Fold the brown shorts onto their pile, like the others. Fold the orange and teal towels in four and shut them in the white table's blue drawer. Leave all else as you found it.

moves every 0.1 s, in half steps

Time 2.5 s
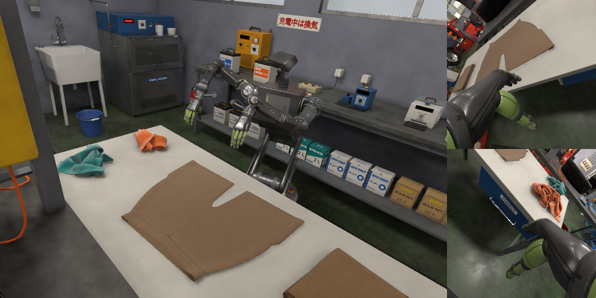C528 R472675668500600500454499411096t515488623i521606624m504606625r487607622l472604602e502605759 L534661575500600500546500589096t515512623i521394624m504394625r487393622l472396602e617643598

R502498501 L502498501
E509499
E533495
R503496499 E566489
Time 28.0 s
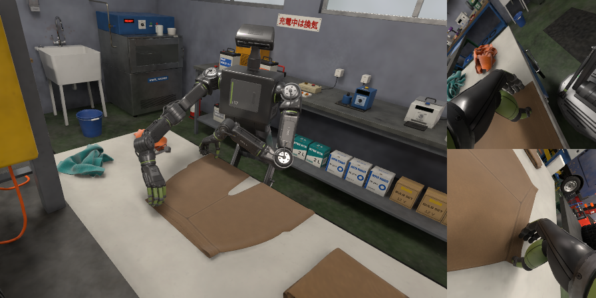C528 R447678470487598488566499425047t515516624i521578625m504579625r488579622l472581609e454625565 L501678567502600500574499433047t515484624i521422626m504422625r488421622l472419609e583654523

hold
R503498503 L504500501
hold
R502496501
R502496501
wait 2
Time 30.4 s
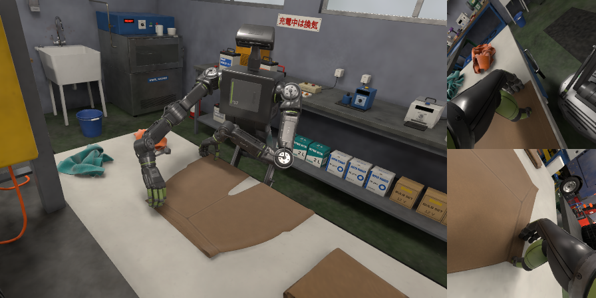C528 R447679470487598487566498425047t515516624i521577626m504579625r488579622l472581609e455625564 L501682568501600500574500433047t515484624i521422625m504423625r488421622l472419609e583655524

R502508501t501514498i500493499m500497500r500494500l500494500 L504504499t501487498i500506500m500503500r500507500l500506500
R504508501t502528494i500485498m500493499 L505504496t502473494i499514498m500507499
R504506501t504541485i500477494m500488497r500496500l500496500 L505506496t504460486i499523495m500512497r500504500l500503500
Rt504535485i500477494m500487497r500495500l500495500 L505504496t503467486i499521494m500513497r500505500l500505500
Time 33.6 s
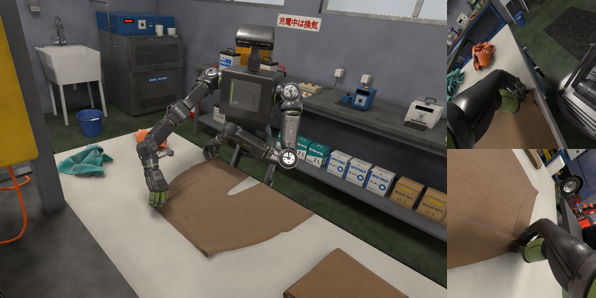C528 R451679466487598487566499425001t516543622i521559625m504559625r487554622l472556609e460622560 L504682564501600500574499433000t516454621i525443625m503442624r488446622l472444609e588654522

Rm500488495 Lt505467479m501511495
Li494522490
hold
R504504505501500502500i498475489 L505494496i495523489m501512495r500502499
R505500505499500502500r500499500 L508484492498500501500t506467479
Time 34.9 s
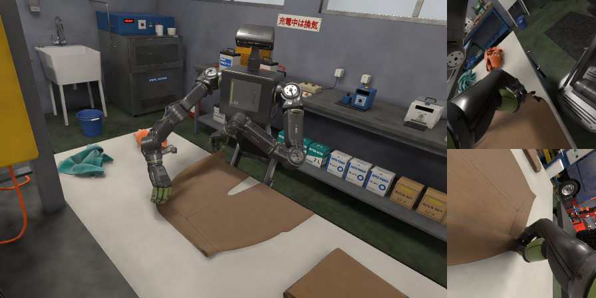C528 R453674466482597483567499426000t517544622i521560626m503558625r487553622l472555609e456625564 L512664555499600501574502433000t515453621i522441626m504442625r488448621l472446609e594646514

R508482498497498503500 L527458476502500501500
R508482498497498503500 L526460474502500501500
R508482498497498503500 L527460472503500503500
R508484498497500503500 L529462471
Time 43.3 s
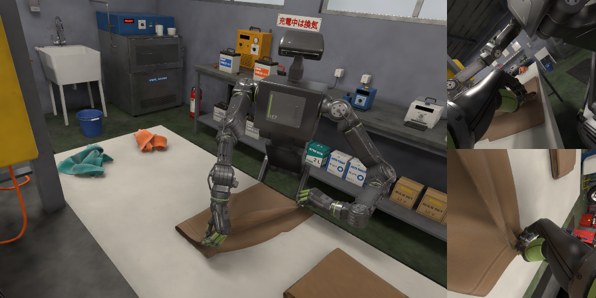C528 R502673417441581491564539434000t519544622i522560626m504557625r487552622l472554609e520613509 L597675472452575546554566448000t515452621i522441626m505442625r488447621l472446609e678646490

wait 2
L499498504 B501501499
R498498509 L498498507 B501503498
R498498509 L496498509 B501504498
R498498509e484498502 L497498511 B502505497
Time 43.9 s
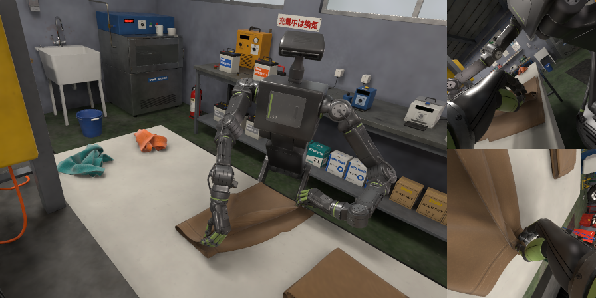C528 R501673417441581491564539434000t519544622i522560626m504557625r487552622l472554609e518614509 L597675472452575546554566448000t515452621i522441626m505442625r488447621l472446609e679646489

R498496509500498500500e485496504 L497498513500498500500 B503506496
R496496509 L496498514 B503508496
R499498511500498500500 L494498516500498500500 B503509495
R500496513500498500500 L495498518 B503509494
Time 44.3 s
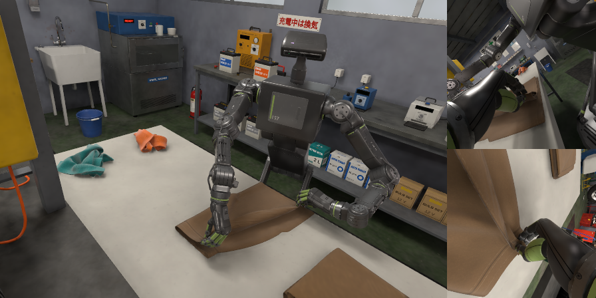C528 R502673417441581491564539434000t518544622i522560626m504557625r487552622l472554609e515615509 L597675472452575546554566448000t515452621i522441626m505442625r488447621l472446609e682646487

R496496514500496500500 L494498521500496500500 B504510494
R496496514 L492496521 B504511494
R498498513500498500500 L492498521500498500500 B505512493
R498498513500496500500 L493498523500496500500 B505513492
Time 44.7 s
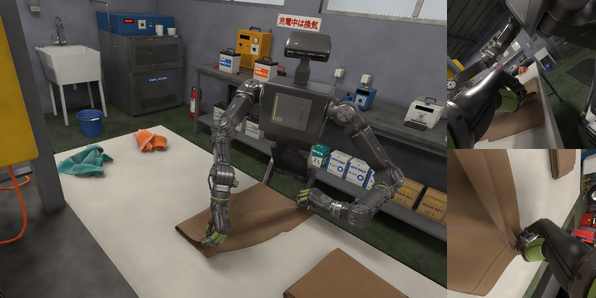C528 R502673417441581491564539434000t518544622i522560626m504557625r487552622l472554609e513617509 L597675472452575546554566448000t515452621i522441626m505442625r488447621l472446609e685646484

R496498514 L491498526 B505514491
R498498513500496500500 L492498526501496502500 B505514491
R497496516 L490498527e509498508 B506514491
R497496516500496500500 L490498527500496500500 B506514491
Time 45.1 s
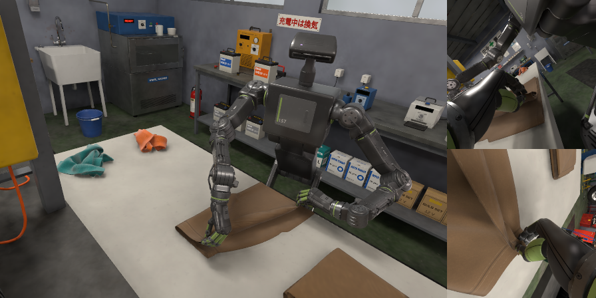C528 R502673417441580491564539434000t518544622i522560626m504557625r487552622l472554609e511618510 L597675472452574547553567448000t515452621i522441626m505442625r488447621l472446609e689646479

R495498515500496500500 L490498527 B506515491
R496498514499496498500 L490498527500496500500 B506516491
R497498516500496500500 L491498527500496500500 B506516491
R497498516500496500500 L491498529500496500500 B506515490
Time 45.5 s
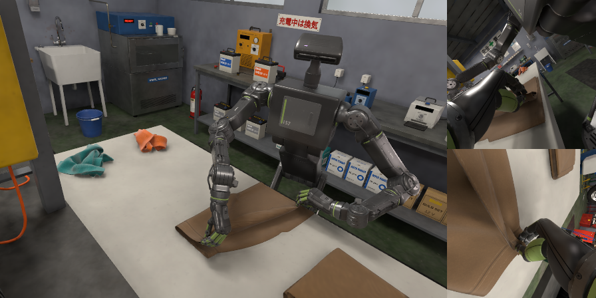C528 R502673417442581491564539434000t518544622i522560626m504557625r487552622l472554609e511620509 L597675472452574547554567448000t515452621i522441626m505442625r488447621l472446609e694646473

R496498517 L490498530500496500500 B506515490
R495498515500496500500 L489498528500496500500 B506515491
R495498515 L490498528500496500500 B506515491
R497496514500496500500 L491498525 B506515491
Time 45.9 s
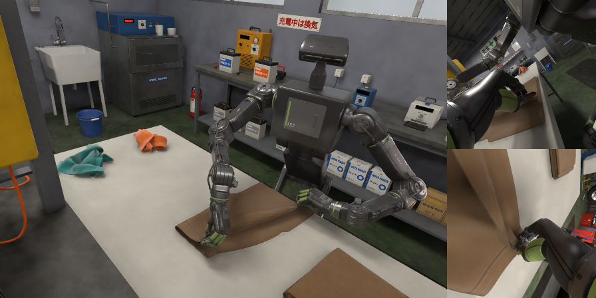C528 R501673417441581492564539434000t518544622i522560626m504557625r487552622l472554609e511621509 L597675472452575547554567448000t515452621i522441626m505442625r488447621l472446609e697647467

R495498515 L491498525498496501500 B505515491
R497498514500496500500 L493498525 B505514492
R497498514 L493498525500496500500 B505513492
R495498513498498501500 L491498524 B505512493
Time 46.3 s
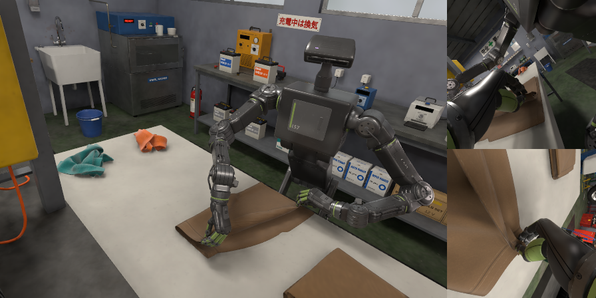C528 R502673417441581492564539434000t518544622i522560626m504557625r487552622l472554609e511622510 L597675472452575546554566448000t515452621i522441626m505442625r488447621l472446609e700648461

R497498512498498501500 L492498521500498500500 B504511493
R498496510500496500500 L494498520500498500500 B504510494
R498496510 L496498520500498500500 B504510494
R498498510500498500500 L494498516500498500500 B504509494
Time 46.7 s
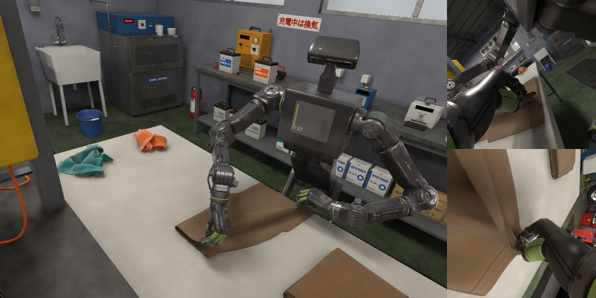C528 R501673417441581491564539434000t518544622i522560626m504557625r487552622l472554609e512622510 L597675472452575546554566448000t515452621i522441626m505442625r488447621l472446609e701648457

R497500508500498500500 L495498513500498500500 B503508495
R497498508 L495498513 B502507496
L497498512500498500500 B502505497
R499498507500498500500 L498498510 B502504497
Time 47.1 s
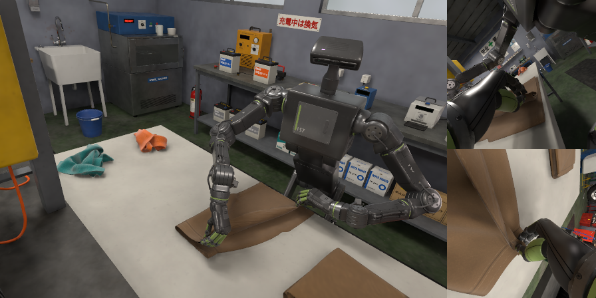C528 R501673417441581492563539433000t518544622i522560626m504557625r487552622l472554609e512623510 L597675472452575547554567448000t515452621i522441626m505442625r488447621l472446609e702649454

L497498508 B501503498
B501502499
R502496504
hold
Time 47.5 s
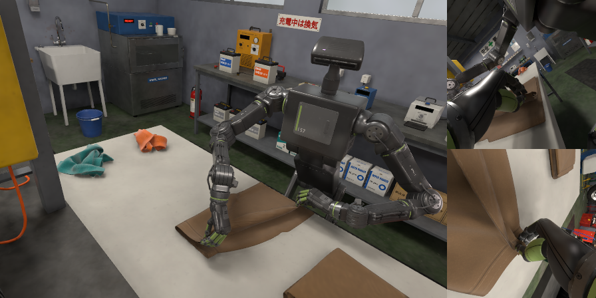C528 R501673417442581491564539434000t518544622i522560626m504557625r487552622l472554609e512623509 L597675472453575547554567448000t515452621i522441626m505442625r488447621l472446609e702649453

hold
R499498503
hold
hold
R501498502504500503500
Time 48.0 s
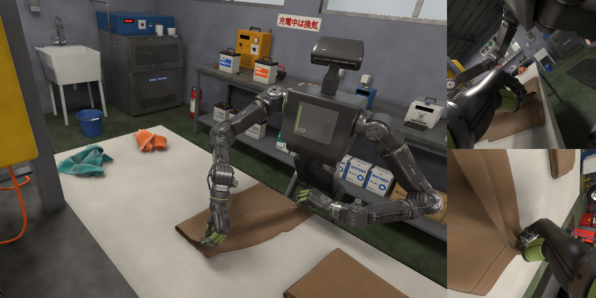C528 R501673417442581491564539434000t518544622i522560626m504557625r487552622l472554609e512623509 L597675472453575547554567448000t515452621i522441626m505442625r488447621l472446609e702649453

R503498501508500507500 L502500504501500502500
R502498499512502510500 L502500504504500503500
R502498499515502513500 L504500503504500505500
R505500497516500514500 L504500503503500505500
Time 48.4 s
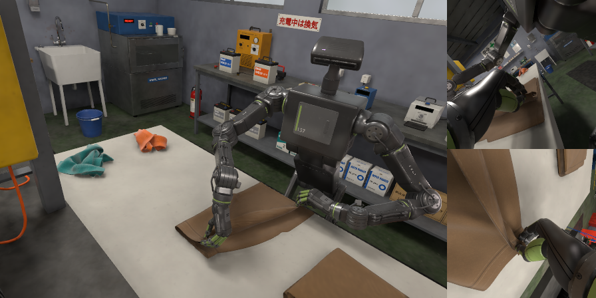C528 R502673417436577499560549437000t519544622i522560626m504556624r487552622l472554609e515621505 L597675472451573548552569449000t515452621i522441626m505442625r488447621l472446609e702650454

R505500497517502516500 L504500503504498505500
R504498498520502517500 L504500503
R505498496519502515500 L506498504504500503500
R505500497519502515500 L505498502503500505500
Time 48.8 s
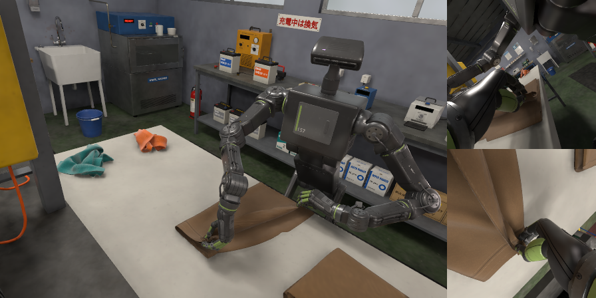C528 R502673416428568510553564444000t519544622i522560626m504556624r487552622l472554609e523617496 L598675472449570550551571452000t515452621i522441626m505442625r488447621l472446609e703650456

R505500497519502515500t503536478 L503500501503500505500
R504500498515500513500t501527485i497477491m500492496r500501500l500501500 L503500501504500503500t505476487i498521491m500511495r499500500l500499500
R504498498509500509500t498507497i498489496m500498499r500505500l500505500 L503498501504500503500t502496498i499509497m499504498r500496500l500495500
R503496501504500505500t497492502i502497499m500502501r500507500l500506500 L503498501t500511503i498501499m499500499r500494500l501494500
